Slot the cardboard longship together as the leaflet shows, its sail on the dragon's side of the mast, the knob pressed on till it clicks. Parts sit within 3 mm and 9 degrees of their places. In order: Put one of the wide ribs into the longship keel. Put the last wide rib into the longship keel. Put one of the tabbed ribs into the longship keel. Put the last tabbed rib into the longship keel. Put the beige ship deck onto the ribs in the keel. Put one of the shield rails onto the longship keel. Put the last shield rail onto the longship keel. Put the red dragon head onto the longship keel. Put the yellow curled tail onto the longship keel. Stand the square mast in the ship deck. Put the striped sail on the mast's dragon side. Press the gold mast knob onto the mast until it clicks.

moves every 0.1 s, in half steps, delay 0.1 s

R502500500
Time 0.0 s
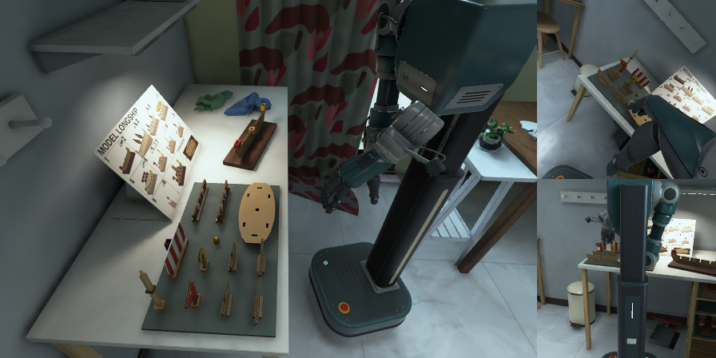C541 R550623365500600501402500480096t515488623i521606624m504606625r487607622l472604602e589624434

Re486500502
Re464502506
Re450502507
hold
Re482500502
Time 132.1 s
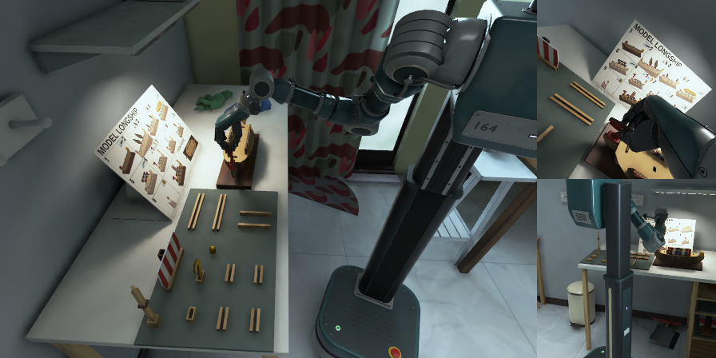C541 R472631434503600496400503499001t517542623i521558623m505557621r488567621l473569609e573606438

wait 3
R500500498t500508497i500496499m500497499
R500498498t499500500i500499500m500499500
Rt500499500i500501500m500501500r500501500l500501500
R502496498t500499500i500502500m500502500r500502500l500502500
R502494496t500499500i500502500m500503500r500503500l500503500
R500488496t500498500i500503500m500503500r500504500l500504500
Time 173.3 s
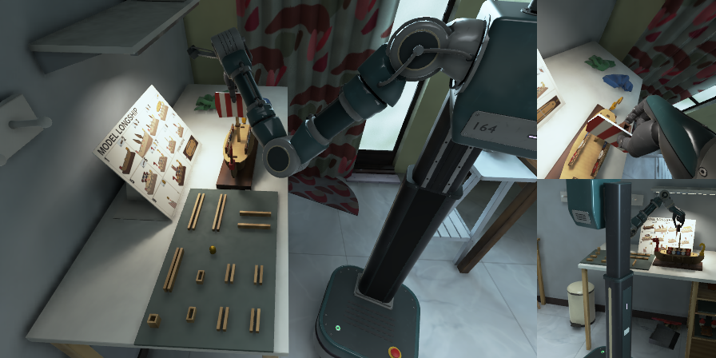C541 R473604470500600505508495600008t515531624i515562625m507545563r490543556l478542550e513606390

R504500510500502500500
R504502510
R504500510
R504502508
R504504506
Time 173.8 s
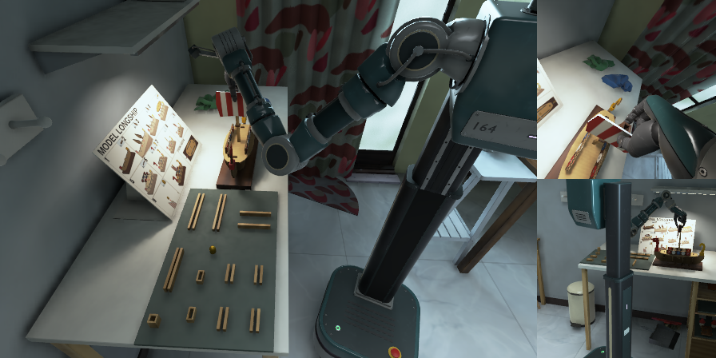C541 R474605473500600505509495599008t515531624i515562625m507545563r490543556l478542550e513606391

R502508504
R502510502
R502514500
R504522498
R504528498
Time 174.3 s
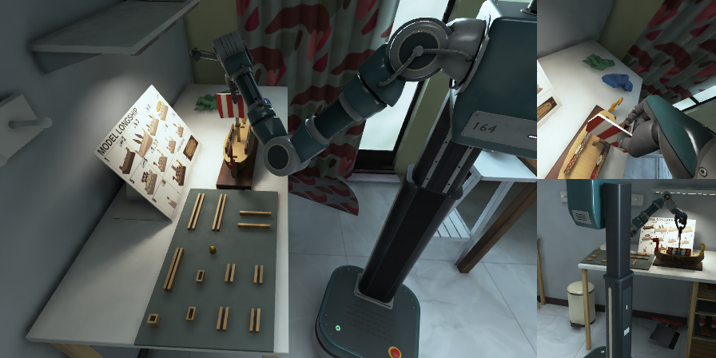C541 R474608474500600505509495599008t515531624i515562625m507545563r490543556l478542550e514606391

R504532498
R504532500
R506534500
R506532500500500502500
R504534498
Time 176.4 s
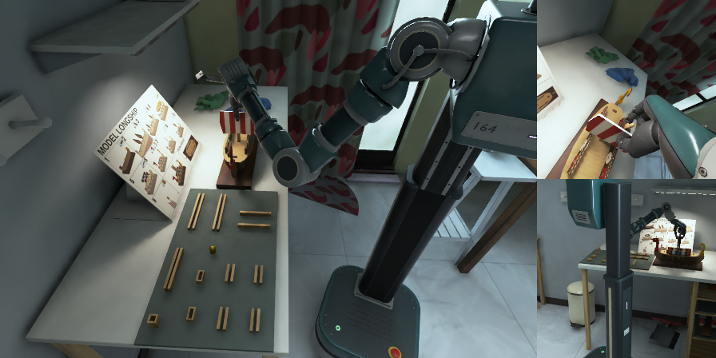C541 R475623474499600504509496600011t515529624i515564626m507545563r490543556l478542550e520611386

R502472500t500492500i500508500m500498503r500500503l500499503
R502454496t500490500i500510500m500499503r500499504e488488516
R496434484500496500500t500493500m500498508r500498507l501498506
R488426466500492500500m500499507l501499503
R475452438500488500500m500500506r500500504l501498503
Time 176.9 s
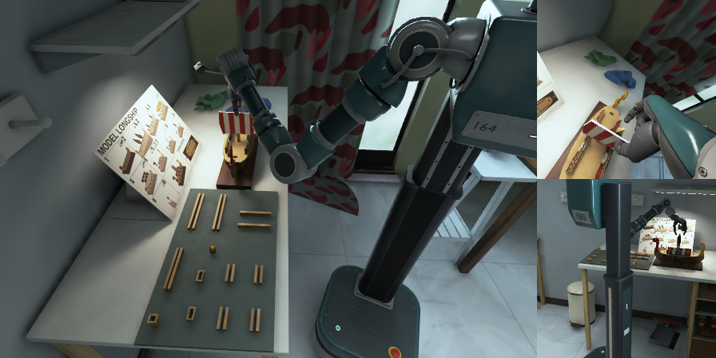C541 R474615473499600505508495600025t515519624i515574626m507543567r490541560l478540554e517609388

R465492412498486500500m500501504r500500502l501499503
R461526400498486498500r500500502e519516446
R461540402498486498500e527518446
R463548406498486500500r500500501l500500501e531518448
R463550406498486500500
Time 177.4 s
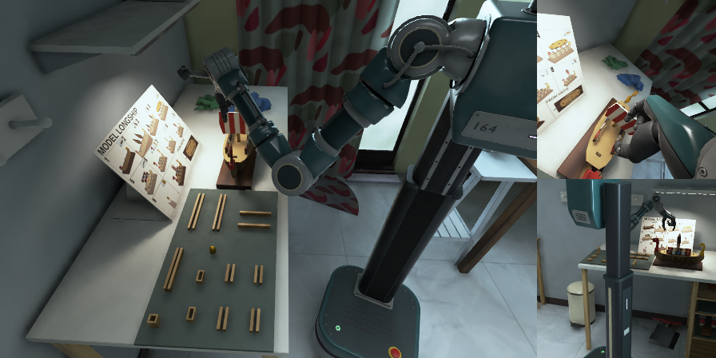C541 R466613452499600504497496600026t515518624i515575626m507544574r490541565l479539559e519611378

R467552406498486500500
R471550404498486500500
R477550404498486500500
R483550404498486500500
R489552402498486500500
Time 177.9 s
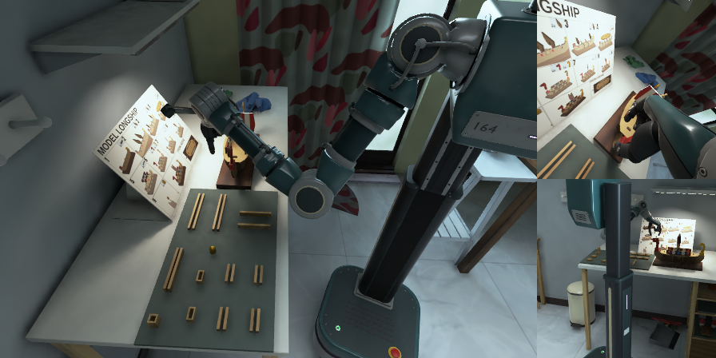C541 R457626428499600503484497599026t515518624i515575626m507544574r490541566l479539559e528614364

R495552402498486500500
R503552402498486500500e550510465
R509550402498486500500
R515550402498486500500
R515550400498486500500
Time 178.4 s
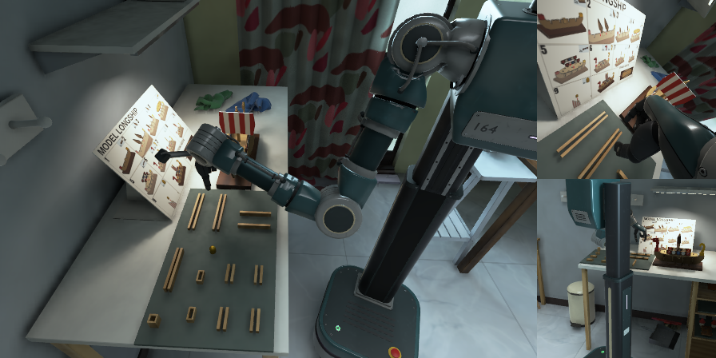C541 R456640402499600502472498596026t515518624i515575626m507544574r490541566l479539559e540616353

R515550400498486500500e548508487
R515550402498486500500e544518519
R517554408498486500500e536526542
R515554416498486500500e525524550
R513548436498490500500e511518544
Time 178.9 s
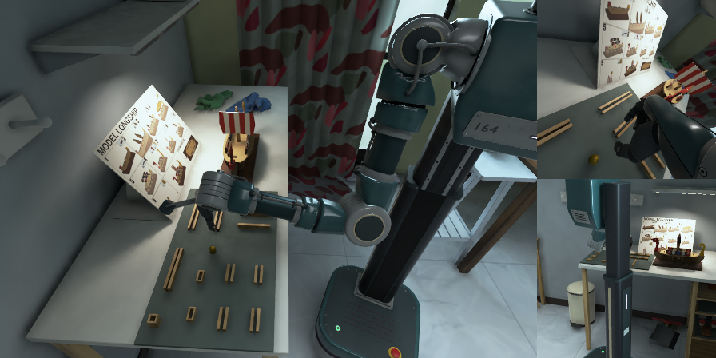C541 R459653376499600501461499592026t515518624i515575626m507544574r490541566l479539559e553619352

R508540458498494500500e502510536
R504524480e498506520
R502508492498498500500
R502498500
hold
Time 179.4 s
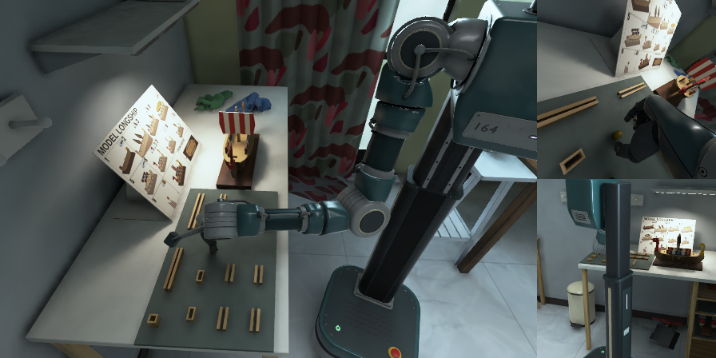C541 R461662366500600500456500590026t515518624i515575626m507544574r490541566l479539559e555622359

hold
hold
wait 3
R502498504
hold
hold
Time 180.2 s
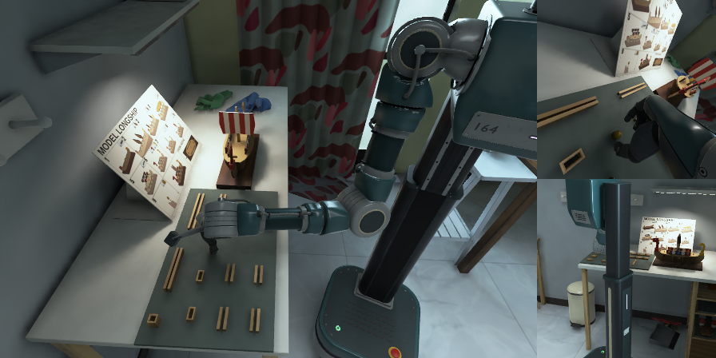C541 R461662367500600500456500590026t515518624i515575626m507544574r490541566l479539559e555622359

hold
R504514500t500503500i500497500
R506528500t500505500i500494500
R506534500t500505500
R504528500t500505500i500494500
R502516500t500504500i500494500
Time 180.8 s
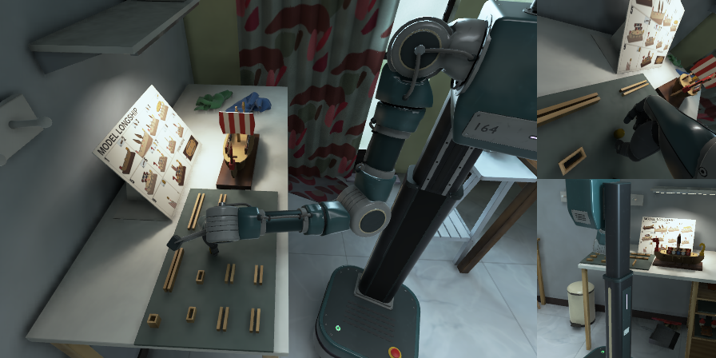C541 R461666367500600500455500590020t515523624i515570626m507544574r490541566l479539559e556622360

Rt500504500i500494500
Rt500505500i500494500
Rt500505500i500494500
Rt500505500i501494500
Rt500505500i501493500
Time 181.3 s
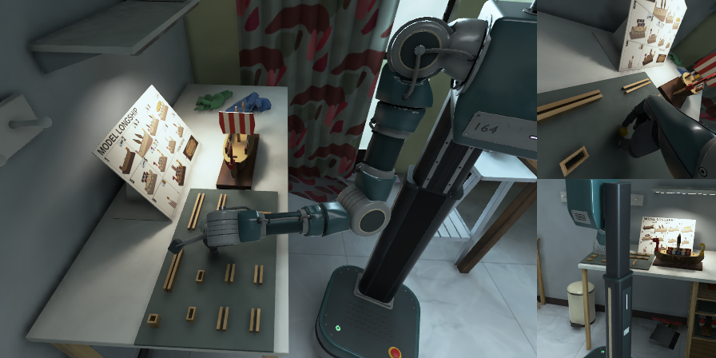C541 R461669366500600500456500590008t515529625i515561626m507544574r490541566l479539559e556622360

Rt500503499i500496499
Rt501509497i501490496m500500498r500500499l500501499
Rt501515495i502485494m500500497r500500497l501500497
Rt502517495i503485494m500500497l501500497
Ri503484494m500500497r500500497l501500497
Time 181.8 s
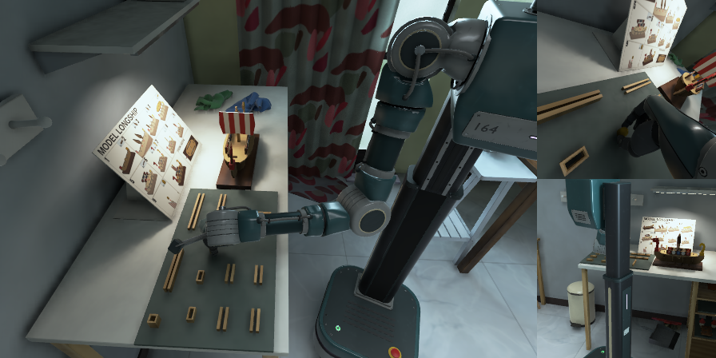C541 R461669366500600500455500590005t515531624i516558626m507544573r490541564l479539558e556622360

Rm500500497r500500497l501500497
Rm500500497
Rm500500497r500500497l500500498
hold
Rm500500497r500501497l500501498
hold
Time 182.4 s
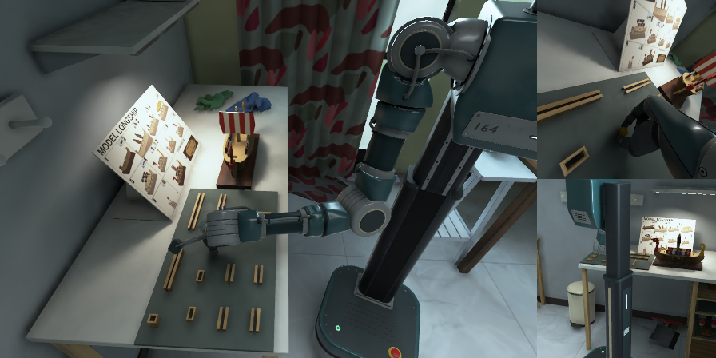C541 R461669366500600500455500590005t515532624i516558626m507544567r490540559l479539553e556622360

Rm500500497l500501499
R502496502r499501499l500501499
R502474508
R500448520i502485494m500501499r500501499l500501499
R495430544
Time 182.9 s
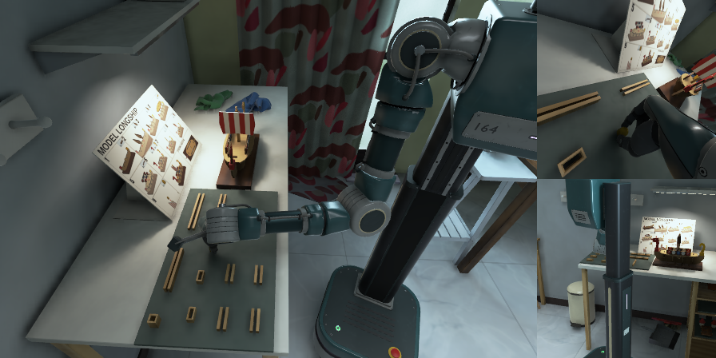C541 R461665367500600500455500590005t515532624i516558626m507544564r490542557l479541551e556622360

R491426568
R489430588
R487438598t503517495r499501499
R485444602e467502554
R487448604502500500500
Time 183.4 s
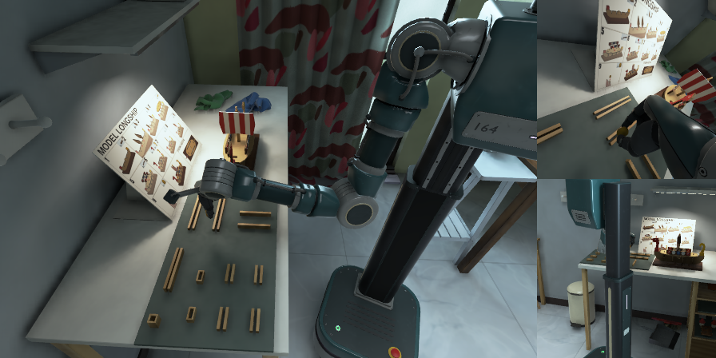C541 R458648387500600500455500590005t515532624i516558625m507545563r490543556l478541551e551623366

R489450606
R491450604
R495450604
R503448604
R509448604502502502500
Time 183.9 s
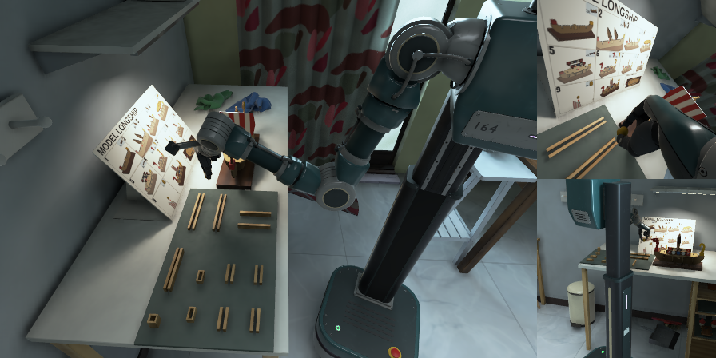C541 R455636414500600500455500589005t516532624i516558625m507545563r490543556l478541551e543622380

R515448604e481492562
R523450602
R529448600
R535448598
R539450598
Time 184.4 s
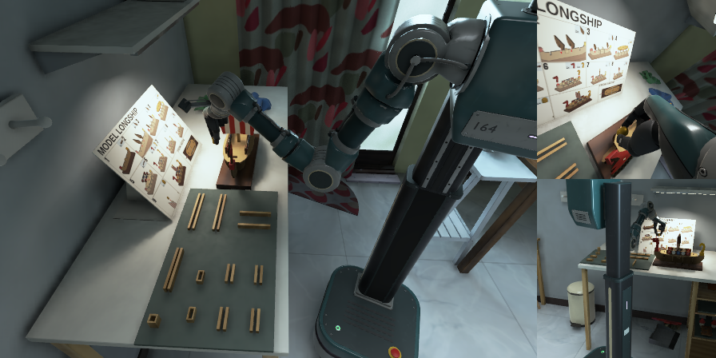C541 R460623440499600501456499590005t516532624i516558625m507545563r490543556l478541551e539620394

R541452596
R541452596e495482562
R541456594502500500500e499480562
R539462588e499480556
R533478570
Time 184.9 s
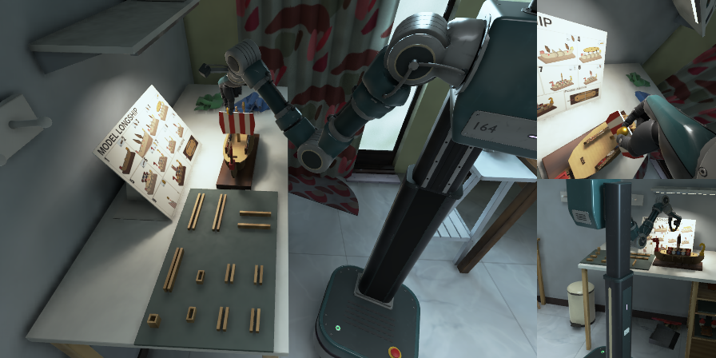C541 R470611465499600501456499590005t516532624i516558625m507545563r490543556l478541551e537616409

R523494550
R512500526
hold
hold
R502500496
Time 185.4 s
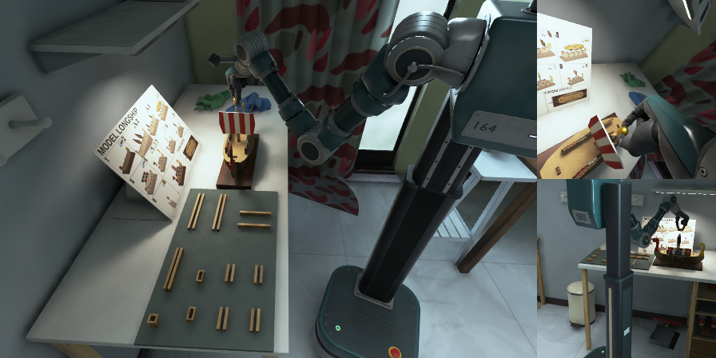C541 R473609475499600501456498590005t516532624i516558625m507545563r490543556l478541551e538614415

hold
R502500496500500502500
hold
hold
hold
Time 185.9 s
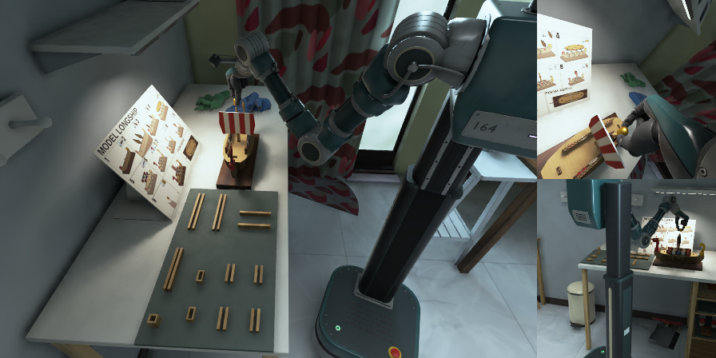C541 R473610474498600501456498590005t516532624i516558625m507545563r490543556l478541551e538614414

hold
hold
R500498496
hold
hold
R502500496
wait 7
R502502496502500500500
R502506494504500498500
R502508494504498498500
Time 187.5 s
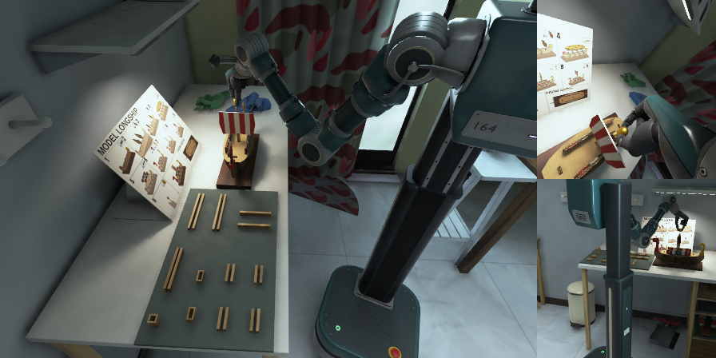C541 R473610474498600502456498590005t516532624i516558625m507545563r490543556l478541551e538614414

R502508496504498500500
R502508498
R500508498
R500508500
R502510498
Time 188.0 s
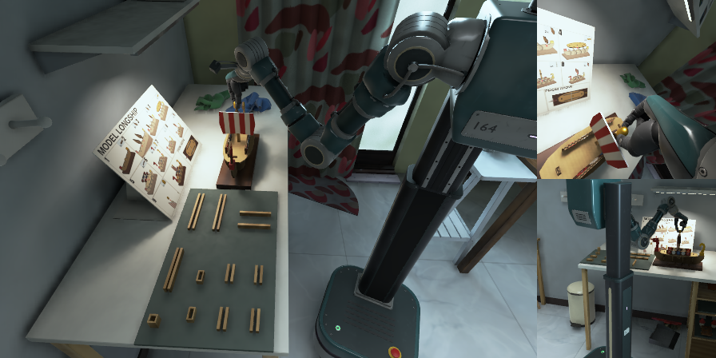C541 R473612473499600504455496589005t516532624i516558625m507545563r490543556l478541551e540616413

hold
hold
hold
hold
Rt502519493i503483493
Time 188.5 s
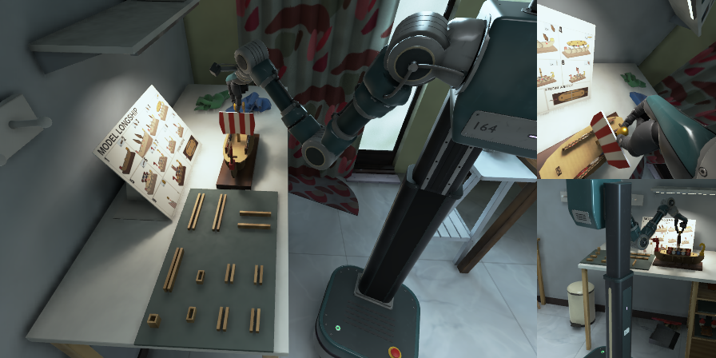C541 R474614473499600504455496589005t516532624i516558625m507545563r490543556l478541551e541616412

R502502500t503528488i505474488l500500501
R502506502t504531487i506471486
R502508502498500500500t503530487
R502508502i506470485
R504510502498500500500
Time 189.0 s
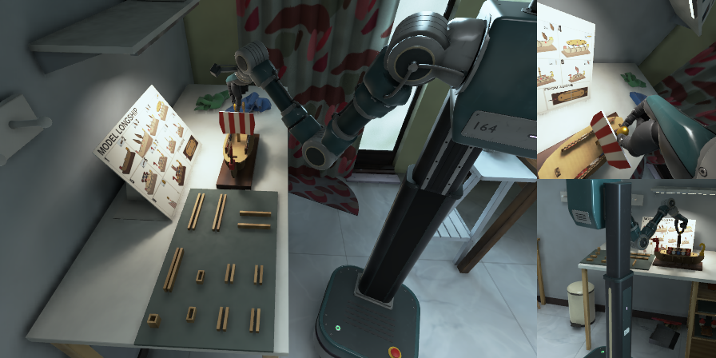C541 R474615474499600504455496589004t516533624i516558625m507545563r489543556l478542551e541616412

R504512502496500500500
R504510502
R502506504496500500500
R502502504496500500500
R502500504494500500500
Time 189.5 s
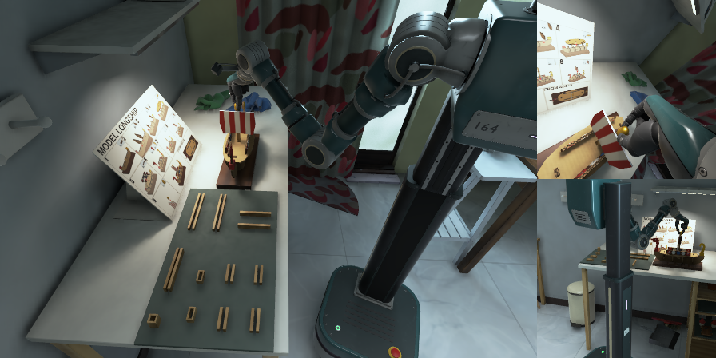C541 R474615475498600502455498589004t515533624i516558625m507545563r489543556l478542551e540616413

R504498504494502500500
R504496504
R502496500498500500500
hold
R502498494
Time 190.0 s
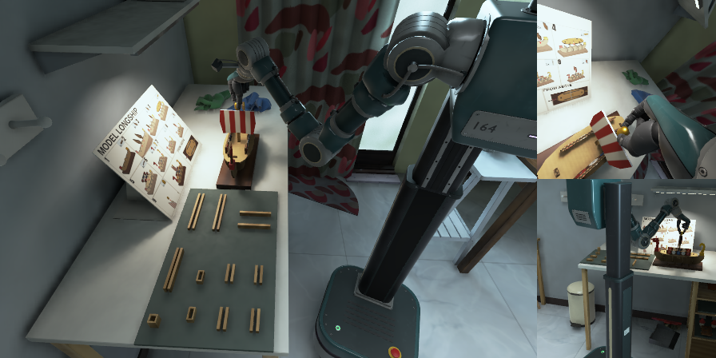C541 R474615477498600498456501590004t515533624i516558626m507545563r489543556l478542551e539615414

R502498492502500500500
R502500490504500500500
R500500490506500500500
R500500490
R500500492504500500500
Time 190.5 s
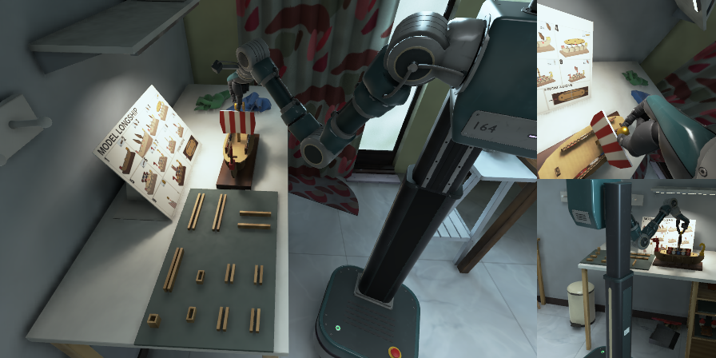C541 R474615475498600500455499589004t515533624i516558625m507545563r489543556l478542551e540616413

R502500494
R502500496
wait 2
Rt502517494i503483493
Rt500502500i500498500
Rt500499500i500501500
Rt500499500i500501500
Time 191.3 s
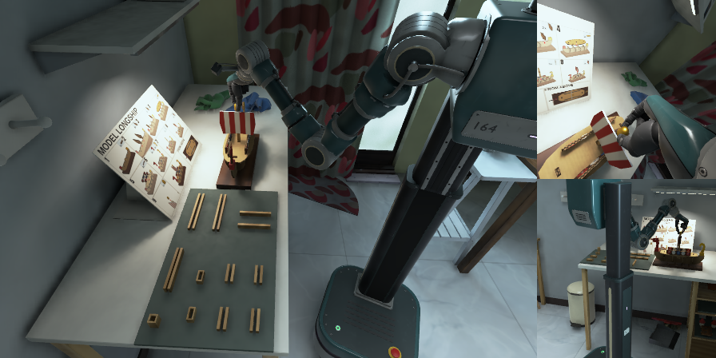C541 R474615474498600502455497589005t515532624i516559626m507545563r489543556l478542551e541616412

Rt500499499i500502499
Rt500498500
Rt500493500i499509500m500500502r500499502l501499502
Rt500489500i499512500m500500504r500498506l500499503
Rt500493500i499509500m500499505r500499504
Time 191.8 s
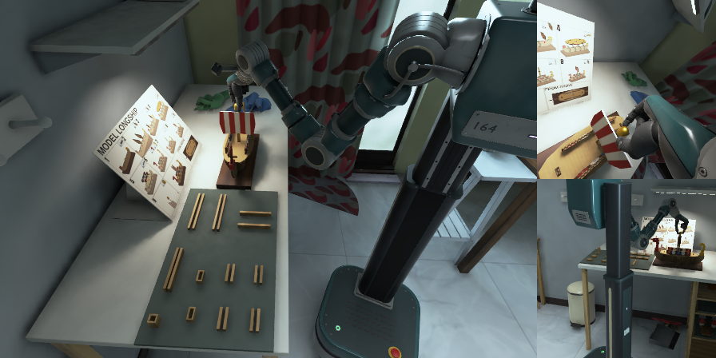C541 R474615474498600502455497589014t515526624i515566625m507545564r490542557l478541552e541616412

Ri500504500m499499508r501497504l501499505
Rm499499507r501498504
Rl501499504
R502492498m500500502r500500502
R502476498r500501501
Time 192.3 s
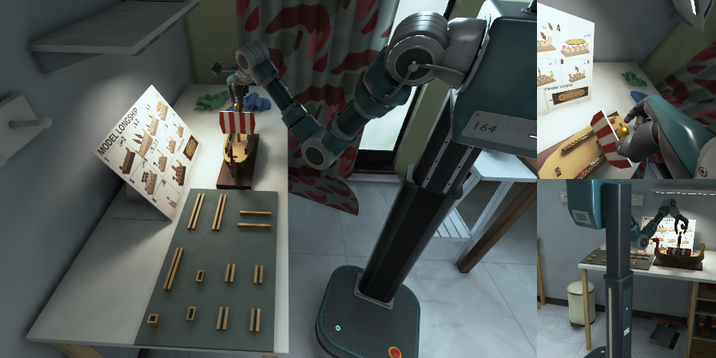C541 R474615474498600502455497589022t515521624i515573626m506543573r491539564l479539559e541616412

R502456498r500501501l500500501
R504438498r500501501
R518430496
R544434495
R570450493
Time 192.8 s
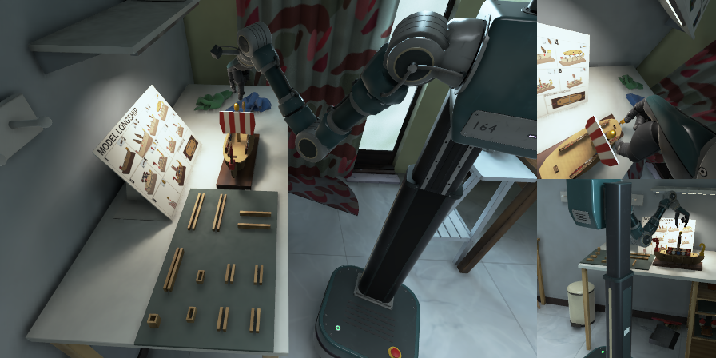C541 R476602474498600502455497589022t515521624i515573626m506543574r491540565l479539560e536613416

R584470493e532508510
R582488493
R570494495
R546496495
R522498496
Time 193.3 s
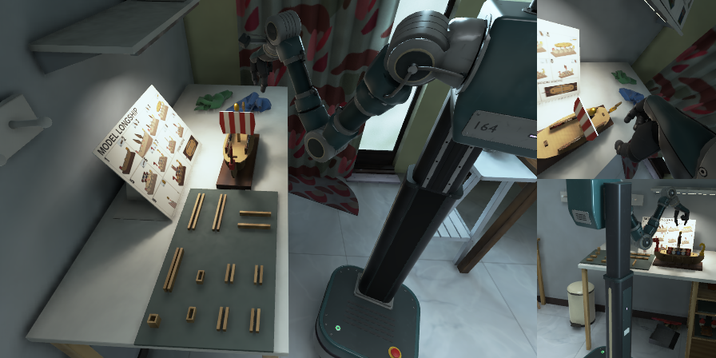C541 R495596473498600502455497589022t515521624i515573626m506543574r491540566l479539560e543614418

hold
hold
hold
hold
hold
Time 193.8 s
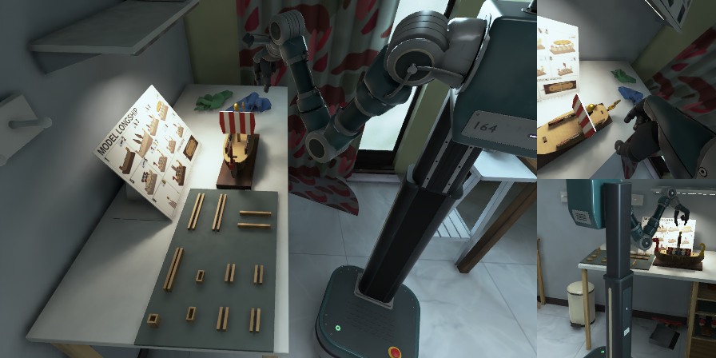C541 R496596473498600502455497589022t515521624i515573626m506543574r491540566l479539560e544615418

hold
hold
hold
hold
hold
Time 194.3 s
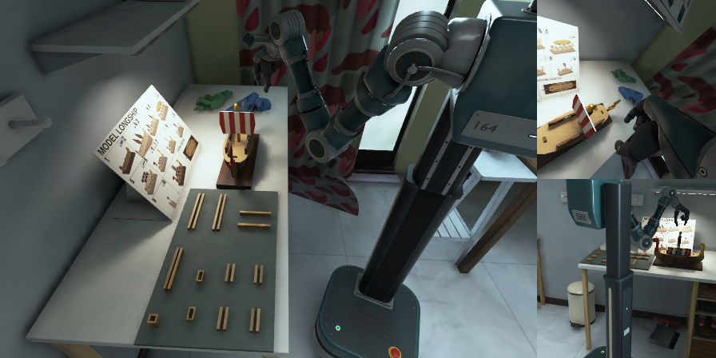C541 R496596473498600502455497589022t515521624i515573626m506543574r491540566l479539560e544615418

done
